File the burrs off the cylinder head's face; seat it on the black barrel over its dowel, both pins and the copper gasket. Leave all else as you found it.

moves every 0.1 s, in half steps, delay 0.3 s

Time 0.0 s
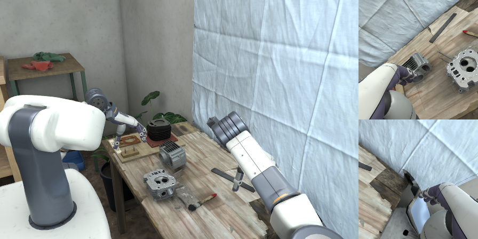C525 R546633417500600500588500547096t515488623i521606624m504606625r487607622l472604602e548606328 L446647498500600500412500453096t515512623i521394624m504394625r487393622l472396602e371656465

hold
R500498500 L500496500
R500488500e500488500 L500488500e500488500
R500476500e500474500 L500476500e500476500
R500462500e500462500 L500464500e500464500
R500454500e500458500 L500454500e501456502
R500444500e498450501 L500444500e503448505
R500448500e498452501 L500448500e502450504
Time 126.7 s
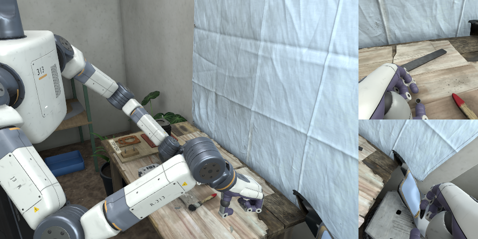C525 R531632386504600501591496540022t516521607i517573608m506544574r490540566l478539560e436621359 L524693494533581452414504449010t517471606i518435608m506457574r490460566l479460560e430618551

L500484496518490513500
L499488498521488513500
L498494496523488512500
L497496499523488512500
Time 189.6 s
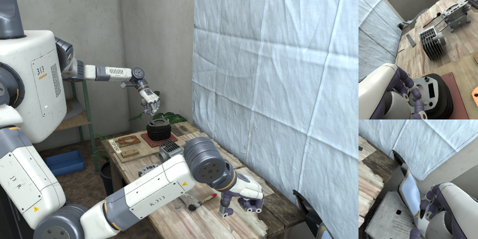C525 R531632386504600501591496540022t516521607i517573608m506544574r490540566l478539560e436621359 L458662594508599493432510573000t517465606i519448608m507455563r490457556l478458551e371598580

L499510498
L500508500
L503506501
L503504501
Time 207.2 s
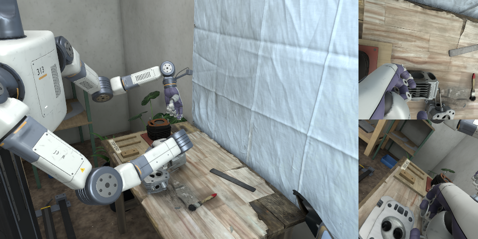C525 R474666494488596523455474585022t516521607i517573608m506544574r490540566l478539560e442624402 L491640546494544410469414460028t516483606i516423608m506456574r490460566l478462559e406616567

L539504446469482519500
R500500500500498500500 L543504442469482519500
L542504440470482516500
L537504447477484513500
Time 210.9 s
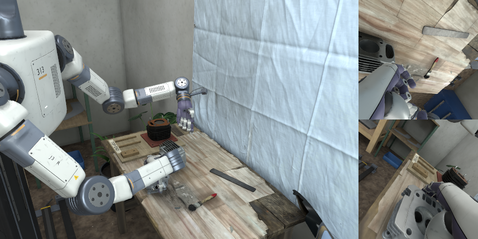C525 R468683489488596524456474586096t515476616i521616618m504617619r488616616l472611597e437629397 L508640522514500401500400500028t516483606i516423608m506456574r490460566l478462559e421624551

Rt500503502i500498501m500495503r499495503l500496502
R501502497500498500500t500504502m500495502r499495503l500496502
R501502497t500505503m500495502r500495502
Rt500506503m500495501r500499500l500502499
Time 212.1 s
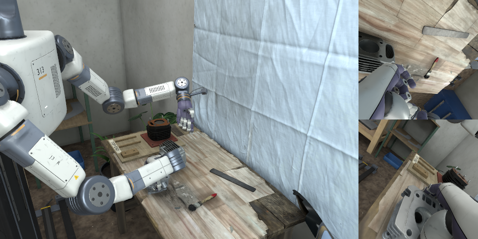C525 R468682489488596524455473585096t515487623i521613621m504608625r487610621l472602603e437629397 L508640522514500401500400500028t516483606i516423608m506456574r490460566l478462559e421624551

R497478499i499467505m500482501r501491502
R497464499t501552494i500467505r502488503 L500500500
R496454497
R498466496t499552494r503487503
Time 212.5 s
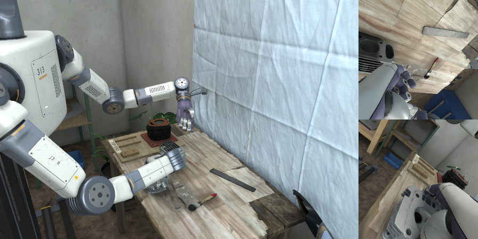C525 R468682489488596523455474585092t517499625i520608622m505603625r486608621l472605602e437629397 L509640522514500401500400500028t516483606i516423608m506456574r490460566l478462559e421624551

R501476497
hold
hold
R498496501
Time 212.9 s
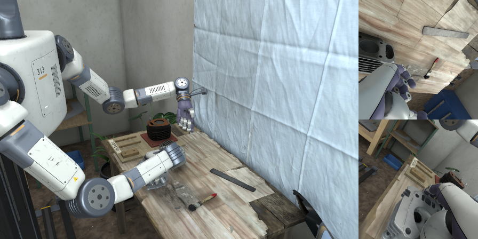C525 R467676488488596523455474586092t517498625i520607622m505602626r485607621l472605602e438628394 L509640522514500401500400500028t516483606i516423608m506456574r490460566l478462559e421623551

hold
Rt498553495m498485501r504487502
hold
R498494501t497553494
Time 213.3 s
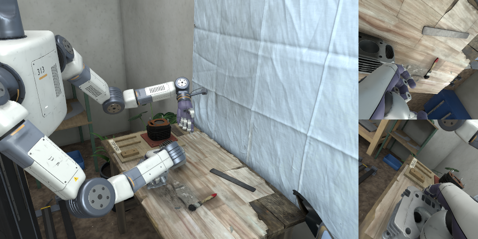C525 R467675488488596523455474586092t517498625i520607622m505602626r485607621l472605602e438628394 L509640522514500401500400500028t516483606i516423608m506456574r490460566l478462559e421623551

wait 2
R500496500r505486503
hold
R504492498504504503500
R510486497507508508500
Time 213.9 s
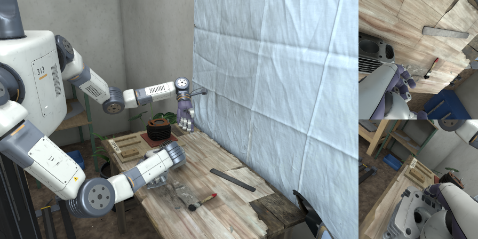C525 R467675489488596523455474585092t516498625i520607622m505602626r486607621l472605602e438628394 L509640522514500401500400500028t516483606i516423608m506456574r490460566l478462559e421624551

R518482492509516516500
R526478490512522521500t497553494m497484500r506486503
R530476488515524526500
R532474487515524528500
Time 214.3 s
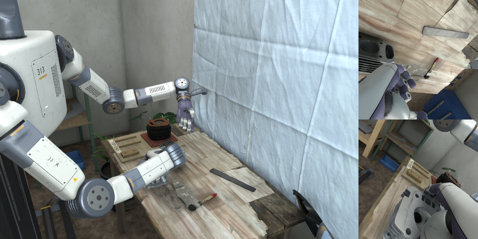C525 R468674489485595526460470586092t516498625i520607622m505602626r486607621l472605602e438629394 L509640522514500401500400500028t516483606i516423608m506456574r490460566l478462559e421624551

R530476488515526528500
R530474488515526526500
R529476486515526526500
R529476486515526528500t500553495i501470505m497485501
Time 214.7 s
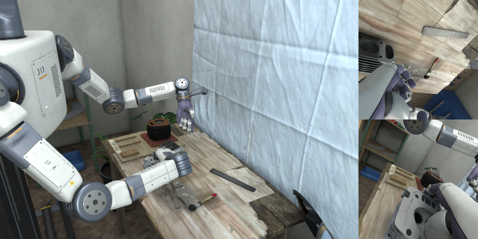C525 R474670487473588539481456588092t514497625i520607623m505602626r486607621l472605602e436630393 L509640522514500401500400500028t516483606i516423608m506456574r490460566l478462559e421624551

R529476486515526528500
R530474488515526528500
R528476489515524526500t502553495i500470504
R528476489515524526500e489506492
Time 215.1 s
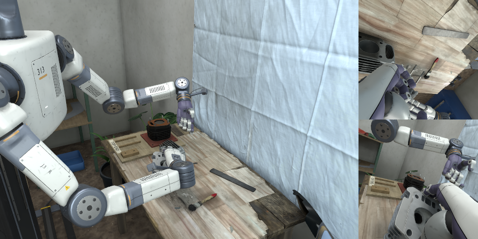C525 R479666485465577553507446584092t513497625i521606623m505602626r486607621l472605602e434631392 L509640522514500401500400500028t516483606i516423608m506456574r490460566l478462559e421624551

R528476489515526526500e486508492
R527476487514526529500e483510494
R525476488515526528500e480512497
R526476490515526528500t504554495i500472504m496486500
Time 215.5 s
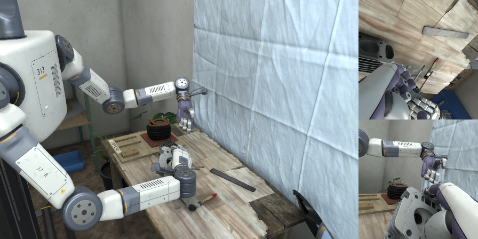C525 R485661483462564567532442575092t513496624i521606623m505602626r486607622l472605602e431633391 L509640522514500401500400500028t516483606i516423608m506456574r490460566l478462559e421623551

R526478490515526526500
R526476490515526526500
R524476489515526528500
R524476489515526528500
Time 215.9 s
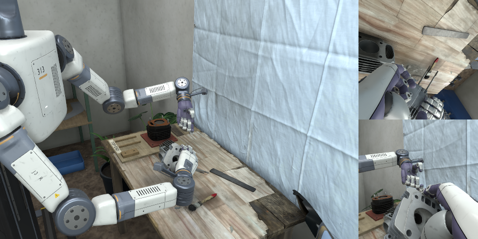C525 R491656482464549579557444561092t513496624i521606623m505601626r486607622l472605602e427635390 L509640522514500401500400500028t516483606i516423608m506456574r490460566l478462559e421623551

R524476489515526526500
R525476491515526526500t505554495i499472504m496486500
R525476491515526528500
R525476491515524528500
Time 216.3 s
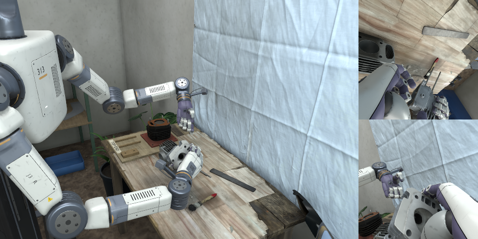C525 R497652480471534589576452543092t513496624i521606623m505601626r486607622l472605602e422638390 L509641522514500401500400500028t516483606i516423608m506456574r490460566l478462559e421623551

R524476489515524528500
R524476489515526528500
R523476492515526526500e482506492
R523476492515526526500
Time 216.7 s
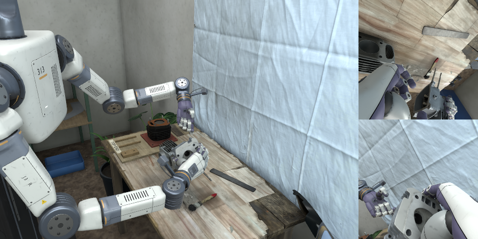C525 R502647478482520596591465524092t514496625i520606623m504601626r486607622l472605602e417640391 L509641522514500401500400500028t516483606i516423608m506456574r490460566l478462559e421623551

R523476492515526528500
R523476492515526528500t505554495r507485503
R519478494514522525500
R515482494510518518500
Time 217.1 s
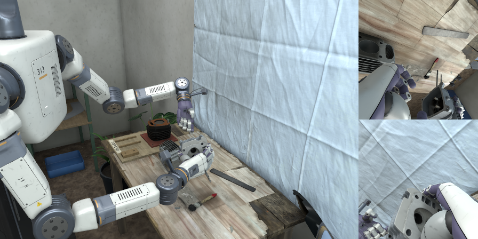C525 R507643477495509599598480506092t514496625i520606623m504601626r485607622l472605602e414641390 L509641522514500401500400500028t516483606i516423608m506456574r490460566l478462559e421623551

R510486497507512512500
hold
hold
R497496499
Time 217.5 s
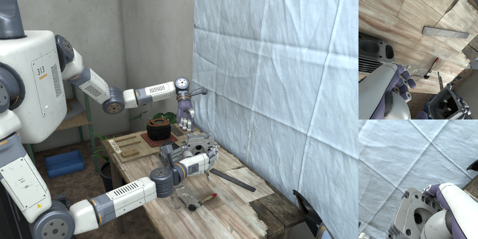C525 R512639476510501599599497490092t514496625i520606623m504602626r486607622l472605602e415640385 L509641522514500401500400500028t516483606i516423608m506456574r490460566l478462559e421623551

hold
hold
Lt501502504i500497506m500500504r500500501
Lt503509512i500488514m500498520r500502512l501501504
Lt501519517i502478516m498477542r498492538l501499527
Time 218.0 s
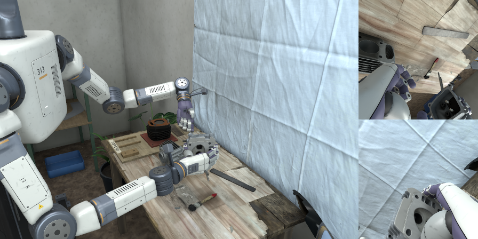C525 R513639475513500599599500487092t514496625i520606623m504602626r486607622l472605602e417639382 L509641522514500401500400500028t516483606i516423608m506456574r490460566l478462559e421623551

Lt498525512i504476509m498445545r497461554l497475547
Lt498519505i505485503m499446530r496435542l492440540
Lt498511500i504493500m500459509r498448520l490438518
Lt499505499m500482500r501471501l496461498
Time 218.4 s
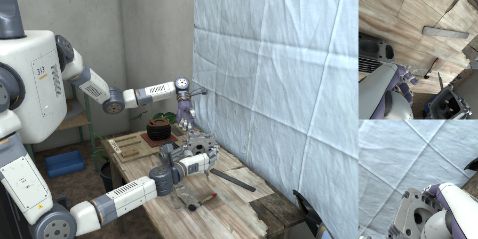C525 R513639475513500599599500487092t514496625i520606623m504602626r486607622l472605602e417639382 L509641522514500401500400500055t518496622i517405624m504447606r490460591l480464575e421623551

Rt505553495i500473504m496486500r508484503 Lr501487498l500485494
Ll501493496
hold
hold
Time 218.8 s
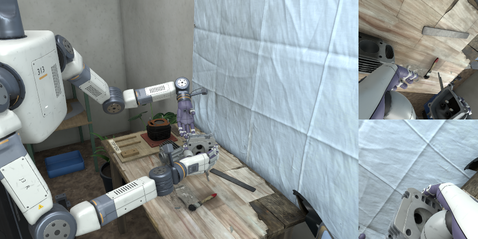C525 R513639475513500599599500487092t514496625i520606623m504602626r486607622l472605602e417639382 L509641522514500401500400500096t515512623i521395625m504396625r487400623l471401605e421623551

L503502476497498499500t500497501i500501500m500502500r500503500l500501500
L506506449493498499500r500503500
L509510417491496500500
L513510399491496500500l500497499
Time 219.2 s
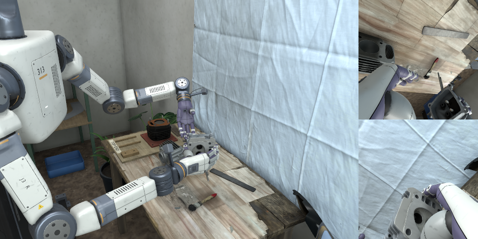C525 R513639475513500599599500487092t515497625i520606623m503602626r486607622l472605602e417639382 L509641522514500401500400500096t515512623i521396625m504394625r487393622l472397603e421623551

L513510399491496500500
L512506414493496499500i500496499
L510502431
L509496442498498501500
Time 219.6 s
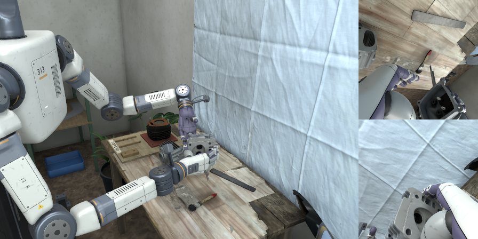C525 R513639475513500599599500487092t515497625i520606623m503602626r486607622l472605602e417639382 L511642505516494402500400506096t515509624i521401626m504396625r487396622l472399604e421628544

L508494452
L506494458
L503498473
Rt503552495r509483503
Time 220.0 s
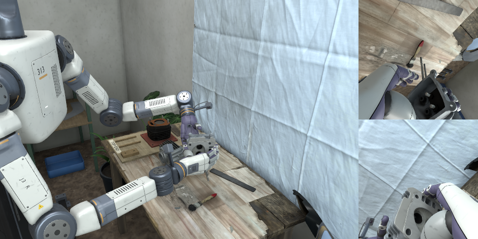C525 R513639475513500599599500487092t515497625i520606623m503602626r486607622l472605602e417639382 L514643492518492402500400509096t515509624i521397625m504396625r487396622l472398603e421631536

hold
L498498501
hold
Li500501500
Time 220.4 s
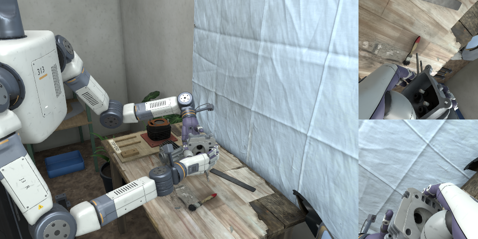C525 R513639475513500599599500487092t514497625i520606623m503602626r486607622l472605602e417639382 L515642487519492402500400508096t515509624i521396625m504396625r487396622l472398603e422632533

hold
L497498499
hold
hold
hold
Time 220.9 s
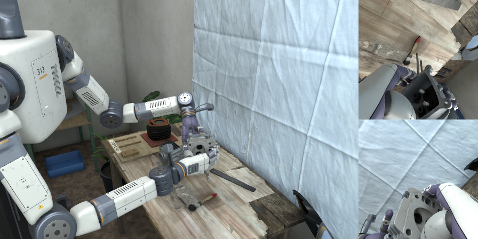C525 R513639475513500599599500487092t514497625i520606623m503602626r486607622l472605602e417639382 L514642487519492402500400508096t515509624i521396625m504396625r487396622l472398603e422632534

Lt500492501i500508501m500505500r500504500l500501501
hold
Li500502501m500505500r500504500
L499496498t500496500m500505500r500504500l500504502
Lt500497500m500505500r500504500l500504502
Rt502552496i501473505m495485501r509482503 Lt500497500m500505500r500504500l500504502
Lt500496500i500502501m500505500r500504500l500505502
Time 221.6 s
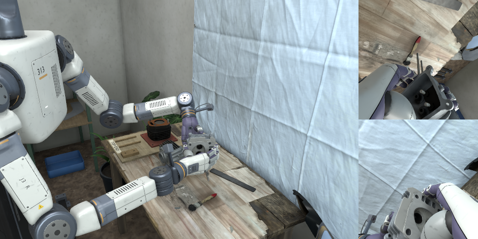C525 R513638475513500599599500487092t515497625i520606623m504602626r486607622l472605602e417639382 L514642487519492402501400508087t515502625i521399625m504401625r487400622l472399604e422632534

Lt500496500m500505500r500504500
Lt500496500i500501500m500505500r500504500
Lt500496500i500499500m500499500r500504500l500507501
Lm500499500r500504500l500509501
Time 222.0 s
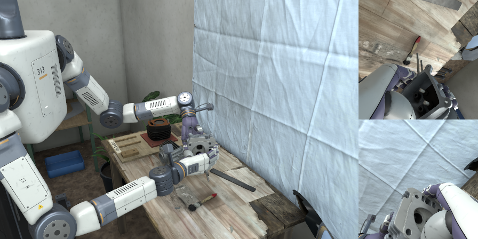C525 R513639475513500599599500487093t514497625i520607623m503602626r486607622l472605602e417639382 L514642487519492402501400508082t515498625i521396625m504407625r487405622l473405607e422632534

Lt500497500r500504500
Lt500497500r500505500l500501501
Lr500505500
Lt500494500i500503501m500502500r500495500l500494499
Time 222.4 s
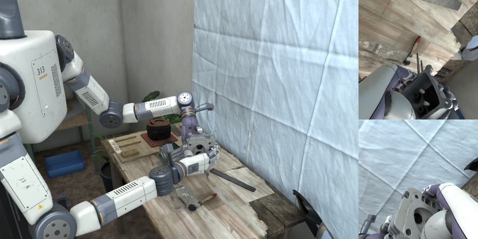C525 R513639475513500599599500487093t514497625i520607623m503602626r486607622l472605602e417639382 L514642487519492402500400508076t515494625i521397625m504408625r488410622l473412609e422632534

Lt500494500i500505502m500503500l500496499
Lt500493500m500504500r500496500
Lt500492500i499507502m500505500r500501500l500499500
Lt500491499i499508502r500501500
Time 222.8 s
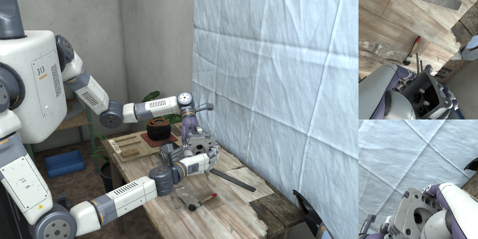C525 R513639475513500599599500487093t514497625i520607623m503602626r486607622l472605602e417639382 L514642487518492402500400508075t515492625i521397625m504408625r487412622l473411609e422632534

Lt500489499i499509502r500501500
Lt501488499m500506499r500501500
R500498500t502539499i500480504m498489500r504488503 Lt501486499i500511502m500507499l500501500
Rt500513502i500493502m498496501r503496501 Lt501485499i500512503r500502500
Rt500499500i500501499m500501500r500501500l500501499 Lt501484499m501507500
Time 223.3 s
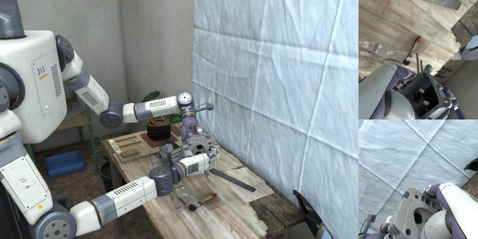C525 R513639475513500599599500487093t514497625i520607623m503602626r486607622l472605602e417639382 L514642487519492402500400508072t515490624i521397625m504408625r488409622l473407608e422632534

R498498501t500497500i500503498m500503500r501503498l500503498 Lt501483498i499513503m501508500r500502500
Rt501497499i500505497m500505498r501505497l500505496 Lt501482498i499514503r500502500
Rt502486495i501516490m500514493r502514491l500508494 Lt501481498i499515503m500510499
Rt500482491i501513492m500513493r503512491l500508494 Li499517503m500511499r500503500
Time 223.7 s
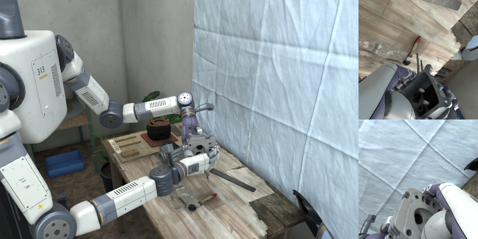C525 R513639475513500599599500487096t513493624i520608622m504603626r484609621l472605601e417639382 L514642487519492402500400508072t515489625i522397625m504408625r488411622l473408608e422632534

Rt499485492i501506496m500509495r502507495l500505497 Lt501481497i499518503m500512499
Rt499495496i501496503r501498501 L500494500497500499500t501479497i499519504
Rt504500500
Rt502502501 Lt501477496i499521504m500513499r500504500
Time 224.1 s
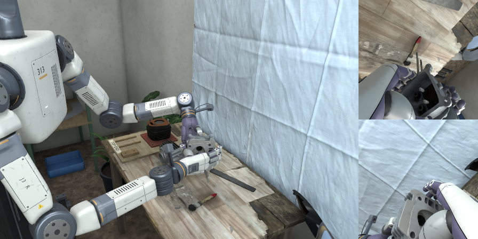C525 R513638475513500599599500487096t514478618i520622613m504616620r487622612l471614595e416639382 L514643487518493402501400508071t515488625i522396625m504407625r487410622l473408608e422632534

hold
Lt501475496i499522504m501514499
Lt501474495
Lt502473495i499523504
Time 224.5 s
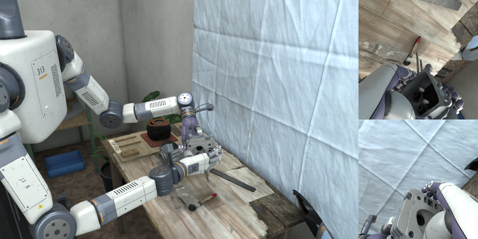C525 R513638475513500599599500487096t516476617i521617617m504618619r487618615l472614595e416639382 L514643487518492402500400508071t515488625i522396625m504407625r487410622l473408608e422632534

Lt502471494m500515498l500501501
R497500495 Lt502470494i498524504r501505500
R495498475
R492498448 Lt502469493i499525503m501517498r501506500
R486494416 L496496502t502465491i500525501m501521498l500502501
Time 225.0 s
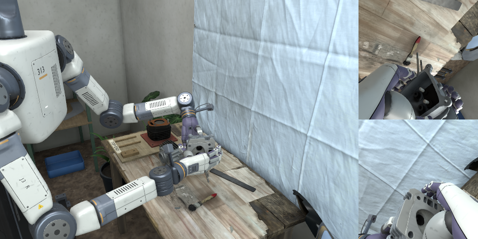C525 R513639475513500599599500487096t515477617i521617617m504618619r487618615l472614595e416639382 L514643487518492402500400508071t515487625i522396625m504407625r487410622l473407608e422632534

R478486398 L497496506t502464490l500503501
R469474394e462484407 L496496514t502462490r500507500
R463466399t500500499e462476402 L496496518t502461489m501521497l500503501
R464466419 L495498523
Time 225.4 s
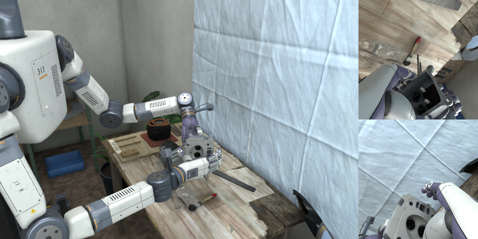C525 R511638466513500599599500487096t515477617i521617617m504618619r487618615l472614595e413640376 L514643487518492402500400508067t516487625i521401626m503407625r488410622l472407608e422632534

R474474444 L493500529499502498500t501459487i499523501m501522497r500507500l500503501
R485484472 L491498537499506494500
L488494545500512488500t501457486i500525501l501503501
L482492558503518480500
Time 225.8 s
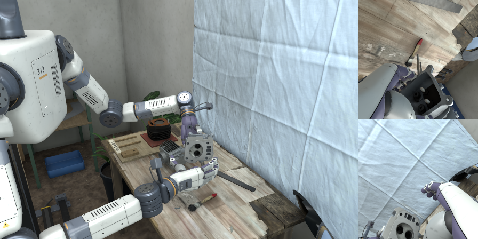C525 R505633446513500599599500487096t515477617i521617617m504618619r487618615l472614595e405635358 L514643491518492402500400508067t517487625i521403626m503408626r488411622l472409609e422632535

L478490572506524474500t501455485i500527501m501523496r501508500
L478490576507526471500
L480490575507528471500t501454484i500528501m501524496
L479492569505528472500t501453483
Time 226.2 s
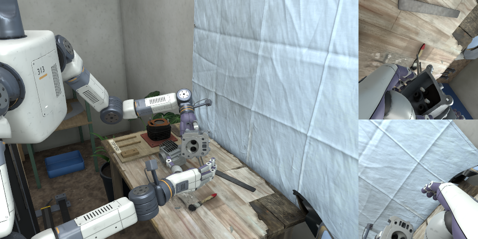C525 R503631443513500599599500487096t515477617i521617617m504618619r487618615l472614595e403634355 L511643500510493401493400506066t517486625i521403626m503407626r487411622l472409609e421630540

L479492566505528472500t501452482i500529500m501525496
L481492561507526471500t502451481
L483490560507526471500t502450481i500530500
L483490555507526471500t503449480r501509500
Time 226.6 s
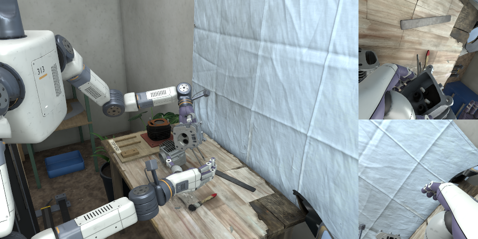C525 R503631443513500599599500487096t515477617i521617617m504618619r487618615l472614595e403635355 L506642515490499400474404504066t516487625i521403626m503408626r488411622l472409608e422625548

L483490553505526472500t504448479i500530500m501526495
L483492548506528474500t504447478i500531500
L487492543506526474500t505446477
L492494527505516484500
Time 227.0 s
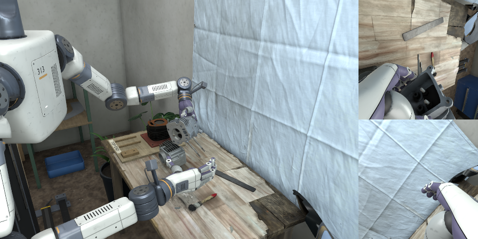C525 R503631443513500599599500487096t515477617i521617617m504618619r487618615l472614595e403635355 L502641527473508404455411505066t514487625i521404626m503408626r488411622l472408608e423619554

L497496511501506493500
hold
hold
hold
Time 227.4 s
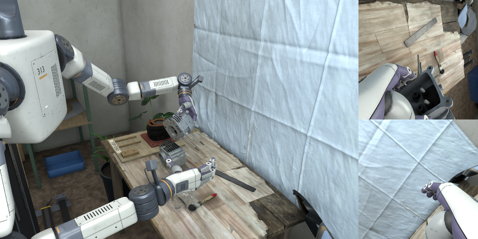C525 R503631443513500599599500487096t515477617i521617617m504618619r487618615l472614595e403635355 L499641536460518410442419510066t514487625i521404626m503408626r488411622l472408608e425615557

hold
R499498498
R500498496 L499496498499500503500
hold
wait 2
